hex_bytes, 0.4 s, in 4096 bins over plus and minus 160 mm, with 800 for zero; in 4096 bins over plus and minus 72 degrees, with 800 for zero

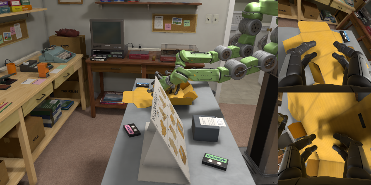R 221 608 1417, -30 80 -52, 39 61 69, 45, tips 18 -30 146, 18 31 147, -18 31 147, -18 -30 146. L 89 554 1332, -57 57 60, 42 -42 80, 45, tips 18 31 146, 18 -30 146, -18 -31 147, -18 31 146. Base. Camera 1522, 0 40 92, 100 -1 0

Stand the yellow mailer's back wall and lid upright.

8008008008008008007CD8008008008008008008008008008008008006FC7B98487FB807800A45800800800800800800800800800800800800800800800
